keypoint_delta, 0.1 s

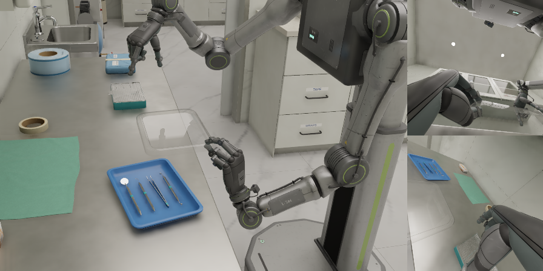R -192 513 1471, 0 100 0, -68 0 -74, 84, tips 18 -13 147, 18 124 148, 7 52 89, -12 48 79, -26 46 71. L 42 641 1150, -76 -35 55, -27 93 23, 5, tips 18 -42 147, 28 -64 149, 7 -65 149, -12 -48 73, -25 -48 65. Camera 666, 2 47 88, 100 -3 0

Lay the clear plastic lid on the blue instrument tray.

R500500500t500500500i500499500m500500500r500500500l501500500 L496471499501495499499504501t503476491i497512495m499511494r500499497l500499497
